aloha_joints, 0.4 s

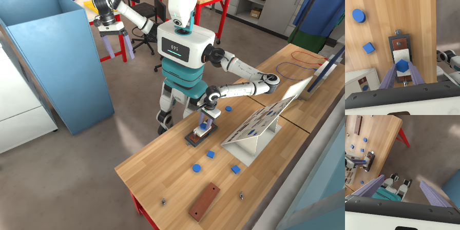R joints 141 38 -112 88 -40 94 -143, 419 -154 394, -3 26 -97, 19 -95 -26, 128. L joints 46 88 -53 133 85 -86 34, 305 353 78, 0 0 -100, -18 -98 0, 42. Torso joints 384. Base. Camera 989 588 948, -55 -37 -75, -60 80 4
[0.804, 1.534, -0.919, 2.319, 1.476, -1.503, 0.600, 0.33, 2.461, 0.667, -1.957, 1.529, -0.700, 1.636, -2.503, 1.00, 0.384, 0.000, 0.000, 0.000]

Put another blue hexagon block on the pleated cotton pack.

[0.788, 1.522, -0.932, 2.310, 1.451, -1.486, 0.602, 0.45, 2.460, 0.667, -1.958, 1.529, -0.699, 1.636, -2.503, 1.00, 0.384, 0.000, 0.000, 0.000]
